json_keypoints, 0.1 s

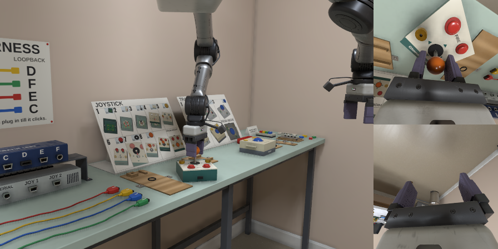R 537 87 247, 0 0 -100, 0 100 0, 94. L 41 280 90, -1 0 -100, -56 -83 0, 42. Base. Camera -45 -825 362, 5 99 -15, 100 -5 1
{"right": {"points": [537.0, 87.0, 367.3, 536.9, 30.0, 247.3, 537.0, 144.0, 247.3]}, "left": {"points": [42.2, 279.8, 209.5, 24.2, 254.7, 89.5, 58.5, 306.1, 89.5]}, "base": [0.0, 0.0, 0.000]}

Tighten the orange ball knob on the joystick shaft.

{"right": {"points": [536.9, 87.0, 367.2, 536.9, 30.0, 247.2, 537.0, 144.0, 247.1]}, "left": {"points": [41.3, 279.8, 209.9, 38.6, 249.4, 89.8, 44.4, 311.0, 90.0]}, "base": [-0.1, -0.1, 0.000]}
